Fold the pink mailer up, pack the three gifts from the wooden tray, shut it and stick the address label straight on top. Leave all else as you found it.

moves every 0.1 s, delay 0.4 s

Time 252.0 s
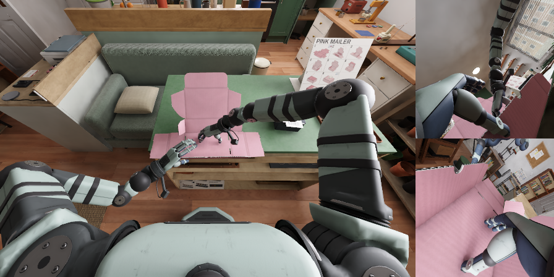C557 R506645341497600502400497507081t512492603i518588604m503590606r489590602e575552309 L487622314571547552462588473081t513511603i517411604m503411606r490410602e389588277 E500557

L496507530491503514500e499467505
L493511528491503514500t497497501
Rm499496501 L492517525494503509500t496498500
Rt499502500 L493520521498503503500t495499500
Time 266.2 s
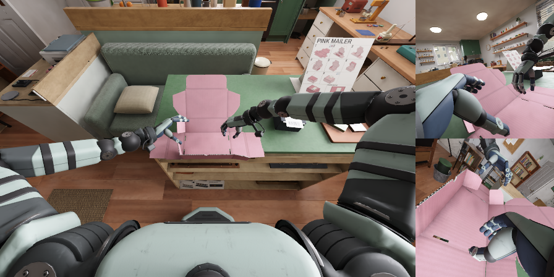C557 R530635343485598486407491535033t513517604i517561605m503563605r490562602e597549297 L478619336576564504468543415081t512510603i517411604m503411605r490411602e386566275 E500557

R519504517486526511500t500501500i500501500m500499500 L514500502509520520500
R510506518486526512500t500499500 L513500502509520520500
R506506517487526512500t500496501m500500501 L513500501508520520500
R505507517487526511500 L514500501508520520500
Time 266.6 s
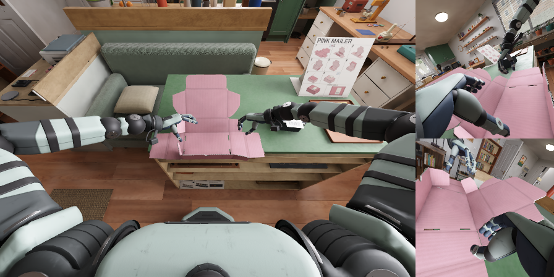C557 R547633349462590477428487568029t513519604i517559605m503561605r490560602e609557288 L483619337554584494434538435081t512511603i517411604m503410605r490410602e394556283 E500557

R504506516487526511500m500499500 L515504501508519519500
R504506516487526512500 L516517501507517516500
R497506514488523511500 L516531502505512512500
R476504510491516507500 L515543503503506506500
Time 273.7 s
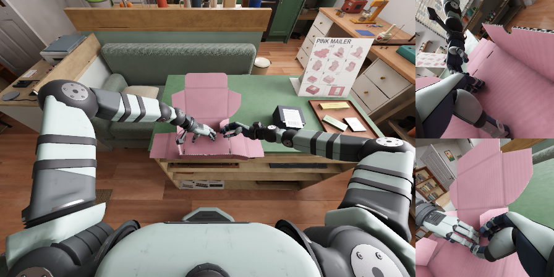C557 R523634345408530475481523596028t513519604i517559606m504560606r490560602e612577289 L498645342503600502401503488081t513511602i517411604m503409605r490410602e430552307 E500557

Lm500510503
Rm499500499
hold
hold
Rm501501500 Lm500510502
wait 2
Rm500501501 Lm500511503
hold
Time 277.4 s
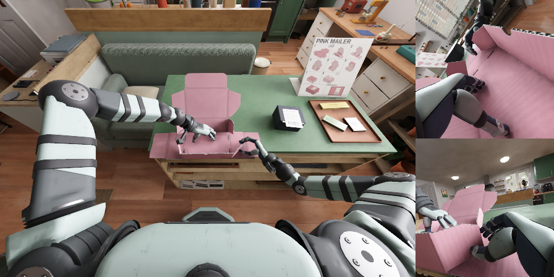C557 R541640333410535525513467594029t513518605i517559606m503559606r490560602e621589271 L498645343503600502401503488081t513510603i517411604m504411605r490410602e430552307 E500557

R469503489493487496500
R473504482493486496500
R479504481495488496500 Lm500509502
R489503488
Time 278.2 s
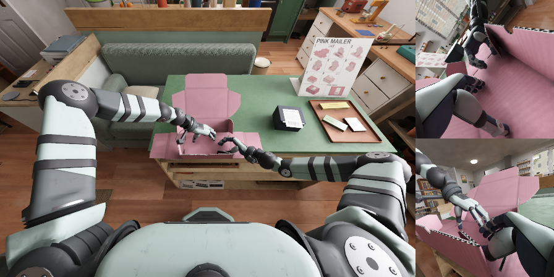C557 R518641329410544495485479597026t512521604i517559606m503559606r490560602e614586284 L498645342503600502401503488081t513510603i517411604m504410605r490410602e430552307 E500557

hold
R498500499
Rt501498500 Lm500510502
Lt499496501
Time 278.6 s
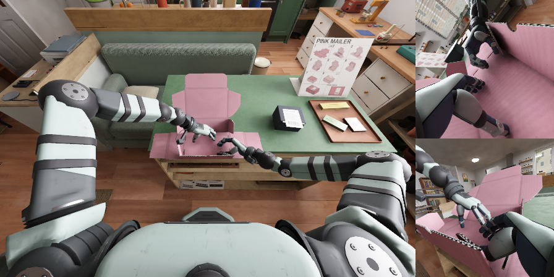C557 R518641328410544495484480597027t512520604i517559606m503559606r490560602e614586284 L498645342503600502401503488081t513510603i517411604m503410605r490410602e430552307 E500557

hold
hold
hold
hold
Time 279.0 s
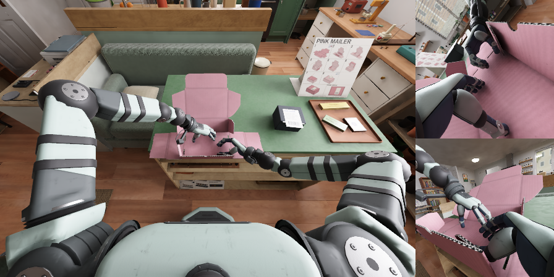C557 R518641328410544495484480597028t512519604i517559606m503559606r490560602e614586284 L498645342502600502401503488081t513510602i517411604m503410605r490410602e430552307 E500557

hold
hold
hold
hold
Rt500500501 Lm500510503
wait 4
Lt500496501
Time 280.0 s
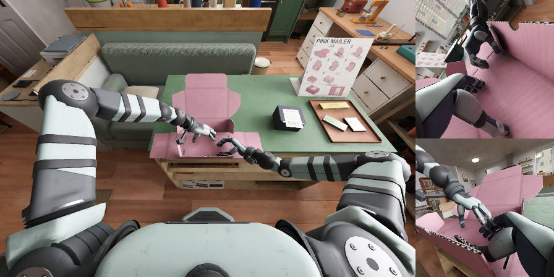C557 R518641328410544495484480597028t513519604i517559606m503559606r490560602e614586284 L498645342502600502401503488081t513510602i517411604m503410605r490410602e430552307 E500557

hold
R506497505501504501500t500499499
R517491513505510503500
R529488516507515505500
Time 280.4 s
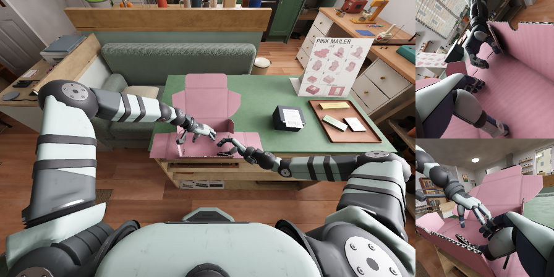C557 R518641328410544495484480597027t513519605i517559606m503559606r490560602e614586284 L498645342503600502401503488081t513510602i517411604m503410605r490410602e430552307 E500557

R538491512508517505500
R536495502511516505500 Lm501510502
R527497489517512505500t500501500
R518497479523508506500
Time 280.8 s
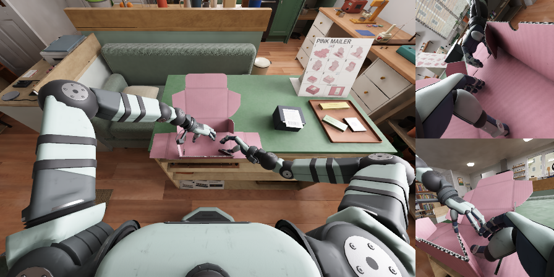C557 R523639332409542505494475597028t513519604i517559606m503559606r490560602e615586282 L498645342503600502401503488081t513510603i517411604m503410605r490410602e430552307 E500557

R513496473527507505500e493537487
R509496469529506505500e491542482
R508496468530506505500e489543478 Lm500510502
R500497471527505505500e486541478
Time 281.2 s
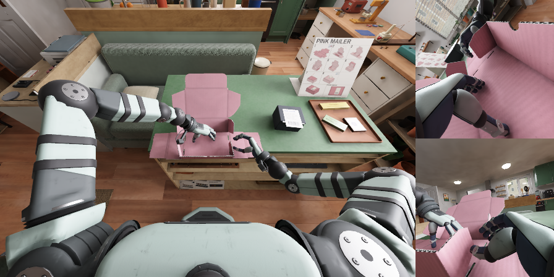C557 R536636332410532530515457589028t513519604i517559606m503559606r490560602e619591275 L498645342503600502401503488081t513510603i517411604m503410605r490410602e430552307 E500557

R485498476521504504500e482539482
R474498486513503503500e482531489
R471497499506501502500e485521496
R477496509e490512500
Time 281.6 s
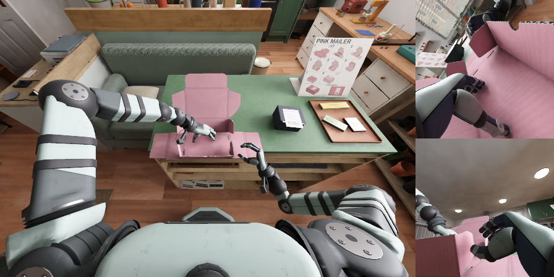C557 R541633320412510546525427564027t513520604i517559606m503559606r490560602e616606268 L498645342503600502401503488081t513510603i517411604m504410605r490410602e430552307 E500557

R487495515e495505500
R495497513e498502500
R499498507
hold
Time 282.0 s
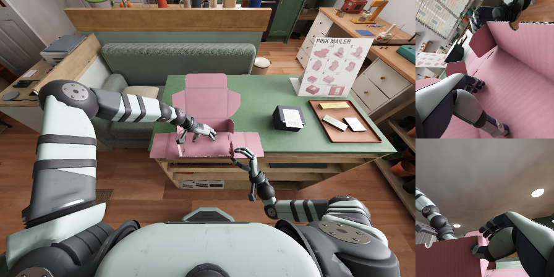C557 R531632316413499550530419550027t513520604i517559606m503559606r490560602e609619263 L498645343503600502401503488081t513510603i517411604m503410605r490410602e430552307 E500557

hold
R499500501
hold
hold
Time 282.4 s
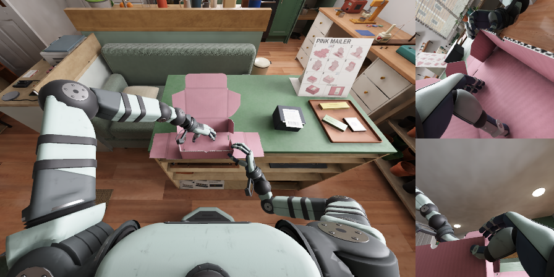C557 R529631320413499550530419550028t513519604i517559606m503559606r490560602e608620263 L498645343503600502401503488081t513510603i517411604m503410605r490410602e430552307 E500557

Rt499500501
hold
hold
Rt499501500
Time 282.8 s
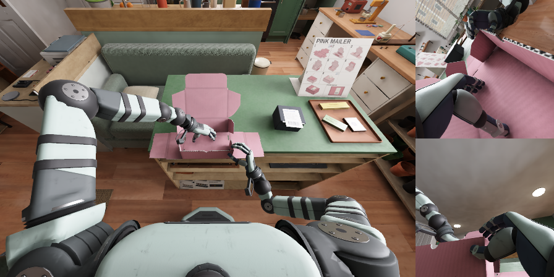C557 R529631320413499550530419550028t513519605i517559606m503559606r490560602e608620263 L498645343503600502401503488081t513510603i517411604m503410605r490410602e430552307 E500557

Lm501510503
Rt499501499
hold
hold
hold
hold
hold
Lm500511502
Rt498502500
hold
hold
Rt498502499
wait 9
Rt499502500
R503502498501501498500t499500500i500502500m500502500r500502500
R516507487502504494500t499496500i500506500m500506500r500506500e511496481
R528514478504508489500t499491500i500509500m500509500r500509500e518493465
R535521478506512482500t500488501i500511500m500511500r500511500e518491462
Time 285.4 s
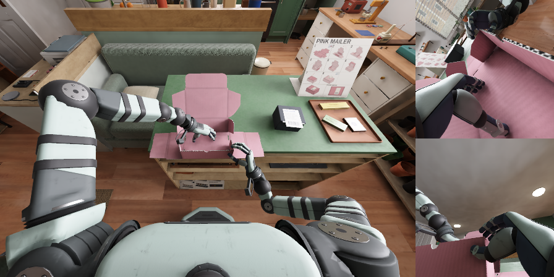C557 R529631320413499550530419550028t513519604i517559606m503559606r490560602e608620263 L498645343503600502401503488081t513510603i517411604m503410605r490410602e430552307 E500557

R536526484507515477500t501487501i500511500m500511500r500511500e513491468 Lm500511502
R535528488508516475500t501487500i500511500m500512500r500511500e509493473
R535530489508516475500t501488500i500511500m500512500r500511500e505497473
R535530489508516476500t500488499i500509500m500512499r500511500e501500473
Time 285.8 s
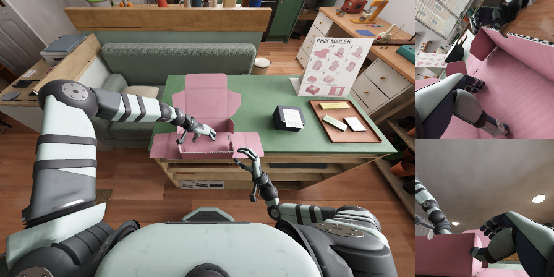C557 R537635314418507557524414545039t511514604i517566606m503566606r490567602e612618256 L498645342503600502401503488081t513510603i517411604m503410605r490410602e430552307 E500557

R534533492507515478500t500489498i500509499m500511499r500509500e496506474
R530540501504510485500i500507498r500507500e486518482 Lm500510502
R524542511502505493500i500505499r500505500e477527495
R513528521
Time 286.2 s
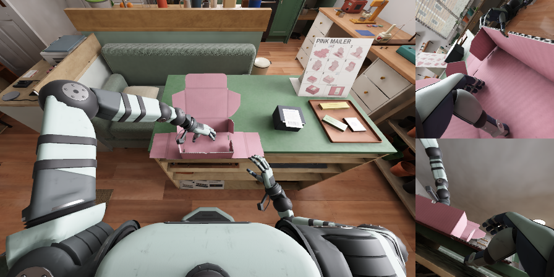C557 R553648310439525575499405532069t512499605i518580606m503580606r490580603e616615243 L498645343503600502401503488081t513510603i517411604m503410605r490410602e430552307 E500557

R504509526500501499500
R500493521 Lm501510502
R500481512498499499500
R500470508495496497500
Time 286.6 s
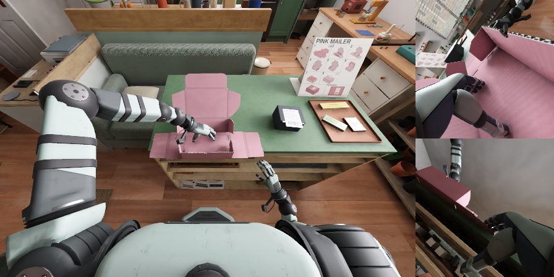C557 R566663312453530583485405527081t512490603i518589604m503589605r489590603e611622236 L498645343503600502401503488081t512510603i517411604m503410605r490410602e430552308 E500557

R501464509492492495500
R500464509490487493500
R499467508490482492500m500501500
R498469508491479491500
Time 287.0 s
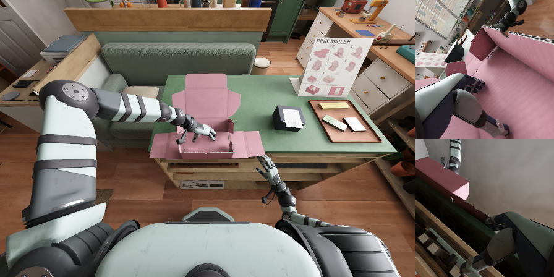C557 R566659319453532582484405528081t512490603i518589604m503589605r489590603e611622241 L498645343502600502401503488081t513510603i517411604m503410605r490410602e430552307 E500557

R497471509492478491500
R495474510493478491500i500502499
R494477511494478491500
R494479512494478491500
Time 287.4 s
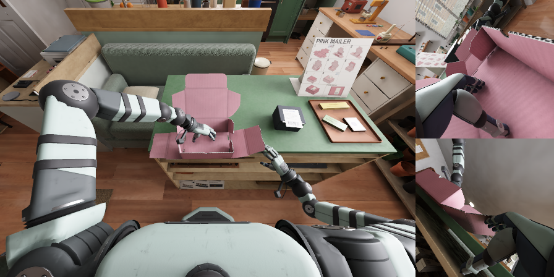C557 R566646322442548566468412535081t512490603i518588605m503589605r489590603e625600246 L498645343502600502401503488081t513510603i517411604m504410605r490410602e430552307 E500557

R493479513495478491500i501504499 Lm500510503
R490479514495477491500
R486479515496477491500e492510530
R481480516497478490500i500502499
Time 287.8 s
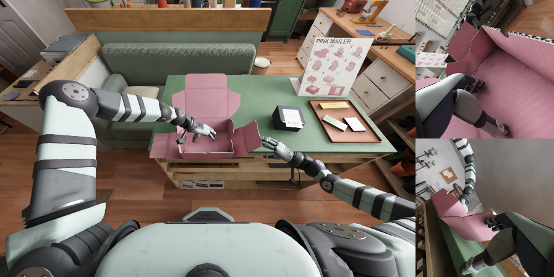C557 R564636326432561541446421530081t512490603i517587605m503590605r489590603e628586249 L498645343502600502401503488081t513510603i517411604m504410605r490410602e430552307 E500557

R476481515498479490500
R471482515498482491500
R467485513498487493500
R463490510499493496500i500503499
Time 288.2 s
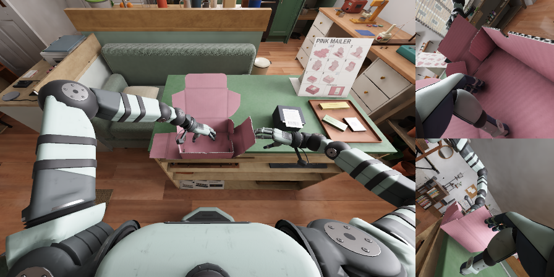C557 R559628331432571515430430514081t512490603i518589604m503590605r489590603e627586257 L498645343503600502401503488081t513510603i517411604m503410605r490410602e430552307 E500557

R465494506i500502499
R478498503
R492499501
Lm500510502
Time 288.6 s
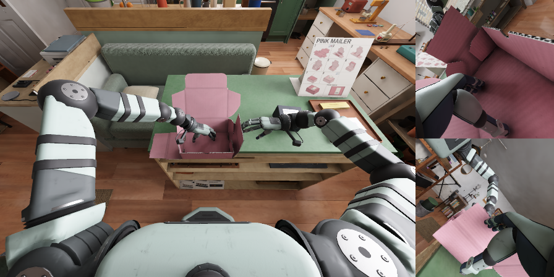C557 R547621336438578499422438498081t512490603i518588605m504589605r489590603e620586276 L498645342503600502401503488081t513510603i517411604m503410605r490410602e430552307 E500557

hold
Rm500502500
hold
hold
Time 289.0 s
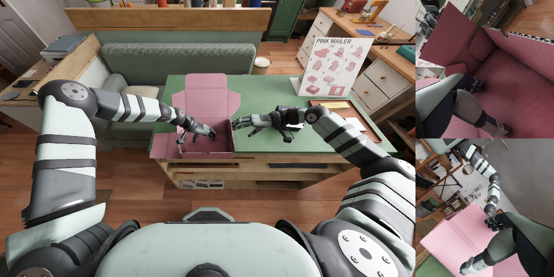C557 R540620337438579498421438497081t512490603i518590604m503589605r489590603e616587280 L498645342503600502401503488081t513510603i517411604m503410605r490410602e430552307 E500557

Lm500509502
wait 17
Rm499502500 Lm501509503
hold
hold
Rm500501500
Lt499496500
Lm500509502
hold
Rm501500500
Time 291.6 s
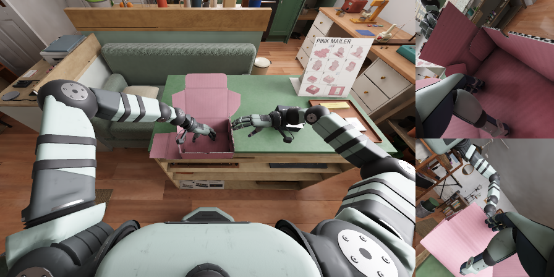C557 R540620337438579498421438497081t512490603i518590604m503590605r489590603e617587280 L498645342503600502401503488081t513510602i517411604m504410606r490410602e430552307 E500557

hold
R500501500 Lt499491503i500501500m500507501r500501500
R512502498e502501496 Lt500487503i500505501m500507500r500505500
R527504495 Lt500484502i500508501m500509500r500508500
R535507494500501500500m500499500 Lt500482502i500510501m500512501r500510500
R534511494500502501500 Li500511500m500515501r500510500
R531516495500503502500 Lt500483501i500514500r500511500
R530520496500504503500 L495510497t500483501i500514500m500515501r500511500
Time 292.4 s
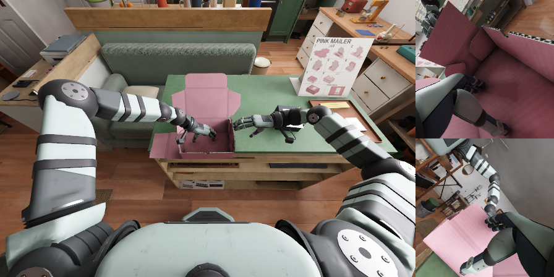C557 R543620337438579498421438497081t512490603i518590604m504590605r489590603e617587279 L498645342502600502401502488081t512509603i517414605m503410604r490413603e430552307 E500557

R530522497500505504500 L491493497i500514501m500514501r500505500
R528521497500505504500 L486472497t501485501i500508501m500514501r500504500
R518513497 L486452498t501496500i500505500m500511500r500503500
R506504496500501501500 L484446497499501500500t500497500m500504500
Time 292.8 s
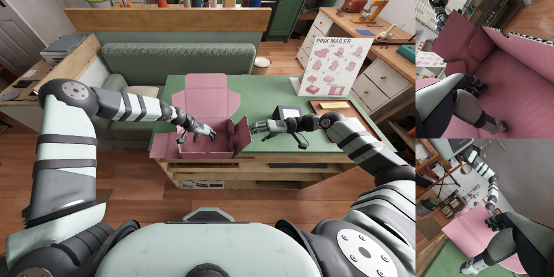C557 R558626334437577501423437500081t512490603i518590604m504589605r489590603e621585274 L498645342501600502401501488073t512505604i517421605m503416604r490426603e430551307 E500557

L477453503497503498500t500497500i500503500
L469464513494505497500t501483498i500509499m500503499
L461479524490508495500t500499500i501500500m500502500
L456492529488510494500t500502500
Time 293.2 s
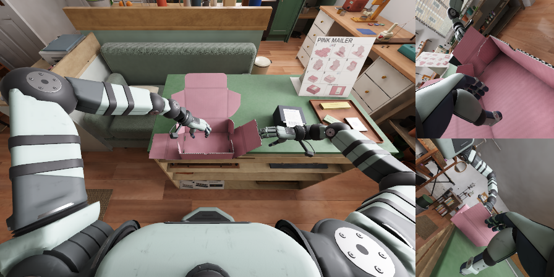C557 R567633333433574504426433504081t512490603i518590604m504589605r489590603e622586269 L493632340500600501401500488045t513490604i517432605m503432605r490432603e426543301 E500557

L454499530487511494500
L457500528488510494500
L470500518492507496500
L486500506
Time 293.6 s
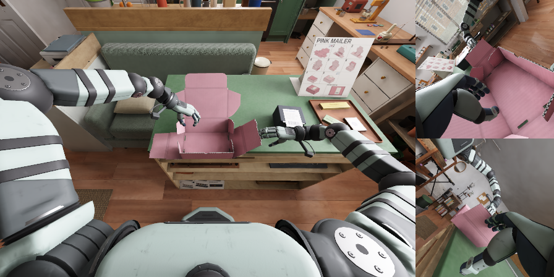C557 R567633333433574504426433504081t512490603i518590604m504589605r489590603e622586269 L480619348505599490400504497034t513482604i518437605m503434605r490433603e421539298 E500557

hold
L499499498500501500500
hold
L500500499500500500500
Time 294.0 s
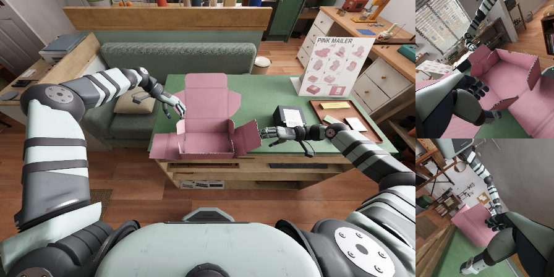C557 R568633332433574504426433504081t512490603i518590604m504589605r489590603e623586268 L466619357509597476401512508041t513488604i518434605m503434605r490433603e423552303 E500557

L500500499
hold
hold
R499499498 L499499498
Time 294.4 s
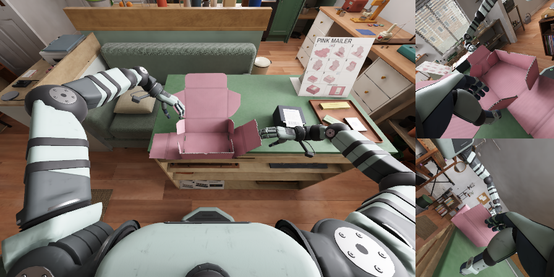C557 R567633333433574504426433504081t512490603i518590604m504589605r489590603e622586269 L465619357509596475401511509041t513488604i518434605m503434605r490433603e423553304 E500557

R499499497 L498499497
L498499497
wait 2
R499499499
hold
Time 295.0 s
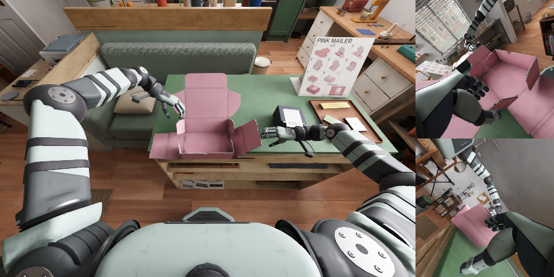C557 R567633332433574504426433504081t512490603i518590604m504589605r489590603e623586268 L465619357509597475401511508041t513488604i518434605m503434605r490433603e423553304 E500557

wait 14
L502507498t500496500i500503500m500503500r500504500
L504515497t500495500i500505500m500505500r500505500
L506520497r500505500
L506520498t500496500i500504500m500505500r500506500
L506519498t500496500i500504500m500505500r500506500
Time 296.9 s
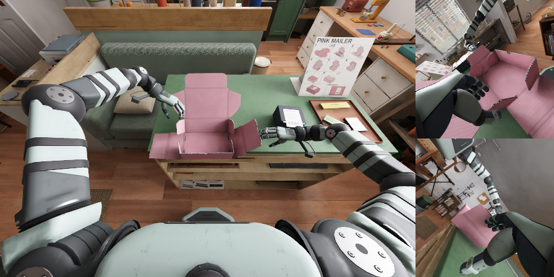C557 R567633332433574504426433504081t512490603i518590604m504589605r489590603e623586268 L465619356509597475401511508041t513488604i518434605m503434605r490433603e423553304 E500557

L505517498i500504500r500506500
L503511498t500496500i500504500m500505500r500506500
Lt500496500i500504500m500505500r500506500
Lt500496500i500504500r500506500
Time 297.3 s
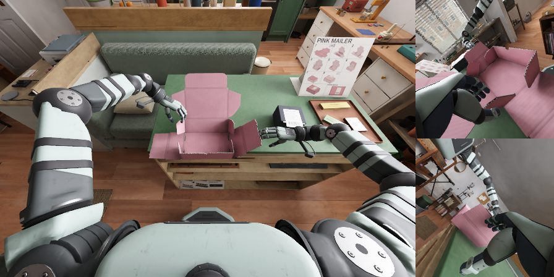C557 R567633332433574504426433504081t512490603i518590604m504589605r489590603e623586268 L468626356509596475401511508032t513483604i518438605m503439605r490439603e424556305 E500557

Lt500496500i500504500m500505500r500506499
Lt500496500i500504500m500505500r500506499
Lt500496500i500504500m500505500r500506500
Lt500496500i500504500m500505500r500505500
